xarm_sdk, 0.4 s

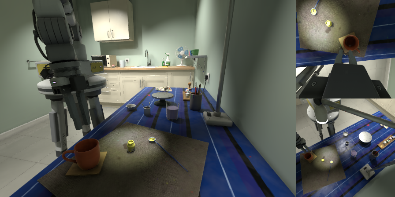R 310 -341 128, 12 1 -99, -22 -98 -3, 18. Camera 580 -639 302, -22 93 -28, 97 23 -2
arm.set_servo_cartesian([309.6, -340.9, 128.4, -178.2, -6.5, -12.8])
arm.set_gripper_position(192)

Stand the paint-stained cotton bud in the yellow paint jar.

arm.set_servo_cartesian([274.4, -332.7, 103.9, -179.2, -24.3, 4.7])
arm.set_gripper_position(160)
